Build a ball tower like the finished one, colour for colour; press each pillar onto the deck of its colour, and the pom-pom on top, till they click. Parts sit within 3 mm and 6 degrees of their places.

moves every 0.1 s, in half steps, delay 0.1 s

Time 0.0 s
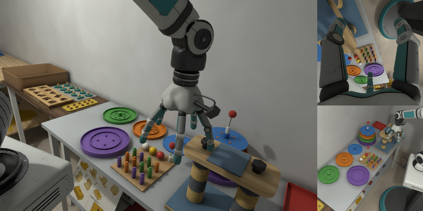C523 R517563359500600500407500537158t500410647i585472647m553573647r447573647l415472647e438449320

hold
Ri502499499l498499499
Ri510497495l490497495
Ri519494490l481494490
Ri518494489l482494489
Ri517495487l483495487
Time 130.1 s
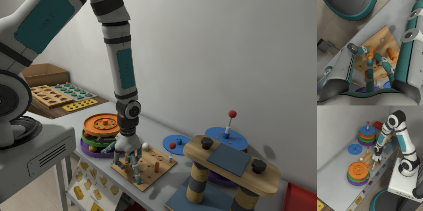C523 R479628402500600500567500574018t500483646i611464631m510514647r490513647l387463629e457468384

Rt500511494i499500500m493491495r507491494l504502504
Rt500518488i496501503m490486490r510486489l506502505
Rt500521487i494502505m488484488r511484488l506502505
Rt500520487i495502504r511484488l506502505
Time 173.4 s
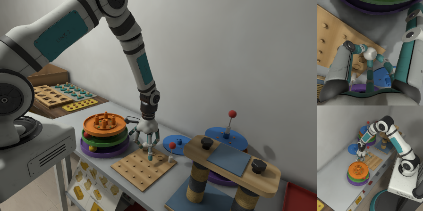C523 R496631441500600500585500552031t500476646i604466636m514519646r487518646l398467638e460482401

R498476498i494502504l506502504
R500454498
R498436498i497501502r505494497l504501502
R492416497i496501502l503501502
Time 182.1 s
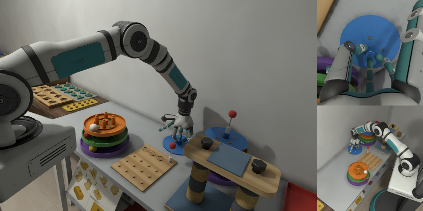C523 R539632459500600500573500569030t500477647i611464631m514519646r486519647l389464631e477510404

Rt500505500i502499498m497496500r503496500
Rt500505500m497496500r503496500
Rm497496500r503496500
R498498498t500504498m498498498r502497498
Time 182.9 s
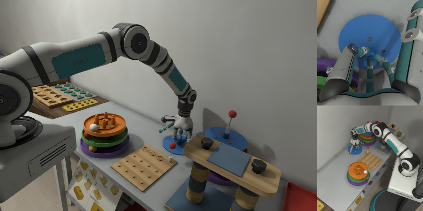C523 R539633459500600500573500569018t500484645i608465634m510514646r490515646l392465634e477510404

R498494498t500520487i494502505l506502505
R498486498i495502504l505502503
R498474498l503501502
R494454499l502501502
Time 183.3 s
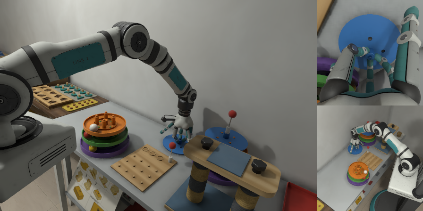C523 R539631459500600500573500569018t500484645i601467639m510514645r490514646l400468639e477508404

R486432499l505502503
R468416495t500523485m488483488r513482487l503501502
R451410493i499500500l500500499
R432414493
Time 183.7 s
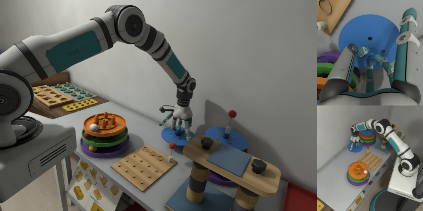C523 R533614458500600500573499569018t500484645i600468640m510514645r490514646l405470643e471494401

R420424491t500522485
R413436489i496501502
R407444488i494502503
R403450488
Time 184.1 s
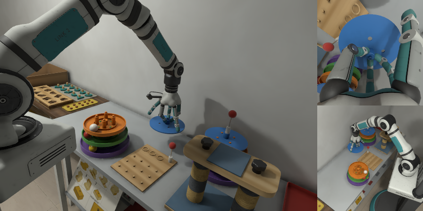C523 R514600457501600500573499569018t500484645i596469642m510514645r490514646l405469643e458477396

R401456487i495502503
R399462487i495502502
R397464487
R397468487
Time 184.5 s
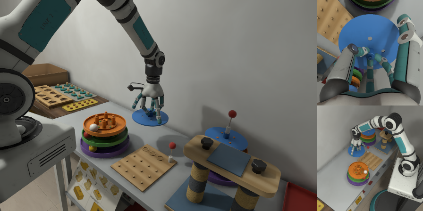C523 R492592454501600500573499569018t500484645i589471645m510514645r490514646l405469643e445465390

R397472487
R395478487
R395482487
R395486487
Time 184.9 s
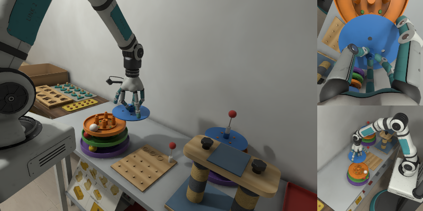C523 R469587452501600500573499569018t500484645i589471645m510514645r490514646l405469643e433458384

R397490487
R405500488
R421508489
R449516492
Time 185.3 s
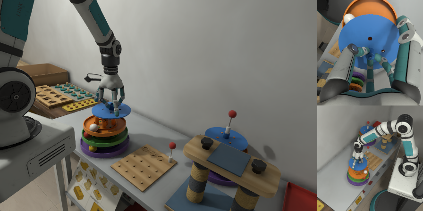C523 R449587450501600500573499569018t500484645i589471645m510514645r490514646l405469643e424455380

R475516493m487484487r512481486
R492510495
hold
hold
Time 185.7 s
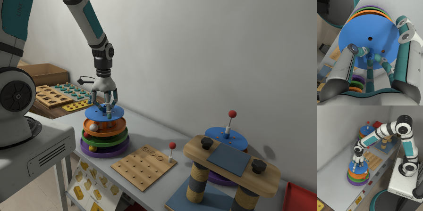C523 R445590450500600500573500569018t500484645i589471645m510514645r489514646l405469643e424455381

hold
hold
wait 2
R504498498
hold
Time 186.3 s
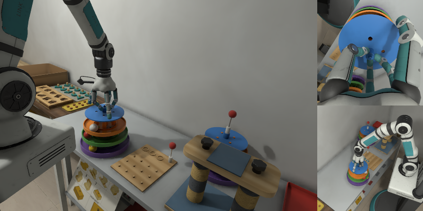C523 R445590450500600500573500569018t500484645i589471645m510514645r489514646l405469643e424455381

R502498496
hold
hold
R500508496500498500500
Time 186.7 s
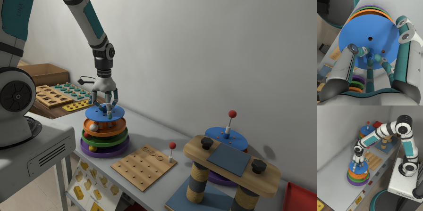C523 R446590450500600500573500569018t500484645i589471645m510514645r489514646l405469643e424455381

R498518496500496500500
R498520496m488484488r514482485
R500516498
R502512498
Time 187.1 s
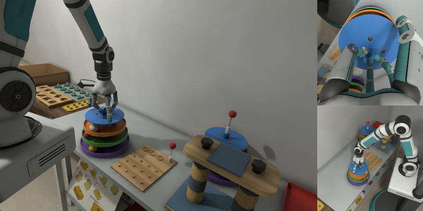C523 R445594449500600500572500570018t500484645i589471645m510514645r490514646l405469643e425456384

R502508498
R500504496
R500502496
hold
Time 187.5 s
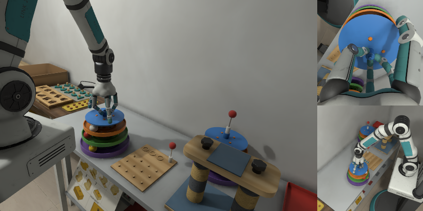C523 R445595449500600500572500570018t500484645i589471645m510514645r490514645l405469643e425457384

hold
Rt500512494m494492495r507490494l497499498
R500498496t500501500m500499500r500499500l499500500
Rt500499500m500501500r500501500
hold
Rt500500499m500500499r500500499
R502498498t500499499i502499499m501501499r499500499
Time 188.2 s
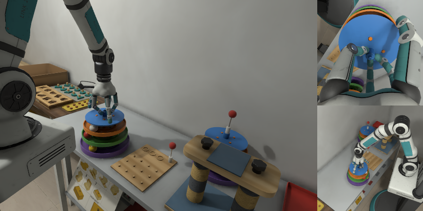C523 R445595449500600500572500570022t500482646i589471645m511516646r489516646l405470643e425457384

R502488498t500495500i504499498m503503500r497503500l497499498
R504476496t500494500m503504500r497504500
R517464492t500496500i506498497m502502500r499503500l495498497
R538458484t500497501i510496494m501502501r499502501l491497493
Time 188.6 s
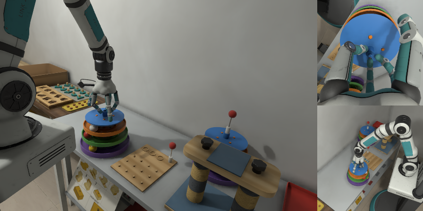C523 R446592449500600500572500570030t500477646i592470643m514519645r486519646l402469642e425456383

R569464475t500495501i512496493m503504501r497504501l489496491
R592476468t500494501i511496493m504505501r497505501l492497493
R605488463i509497493r497504500
R607496463i508498493l496499497
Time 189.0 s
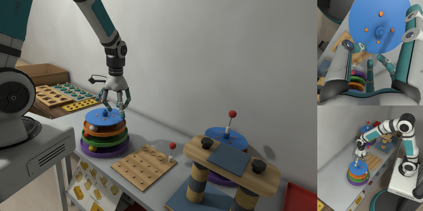C523 R465585443500600500572500570042t500471647i607465634m517523646r483523646l395466636e429454376

R609504461500500498500i506498495l495498496
R607510461l496499497
R607514463l496499496
R605518463l496499496
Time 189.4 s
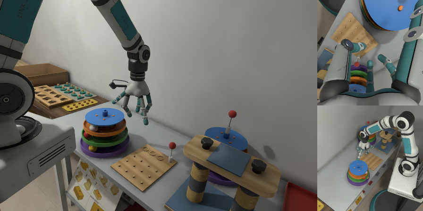C523 R488587435500600500572500570044t500470647i613463629m518524646r482524646l391465633e438457377

R605522463l496498496
R603526463
R600532465
R596540466
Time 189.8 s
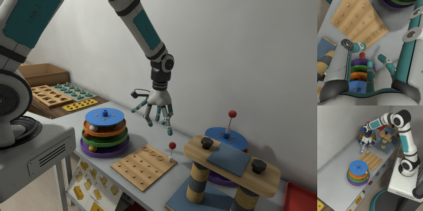C523 R510593427500600500572500570044t500470647i613463629m518524646r482524646l387463629e451463379

R582548471
R563552477
R538544486
R515532492
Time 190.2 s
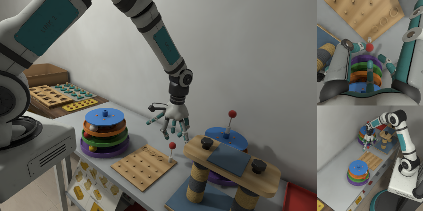C523 R525604422500600500572500570044t500470647i613463629m518524646r482524646l387463629e463471381

R502514498
R498502500
hold
hold
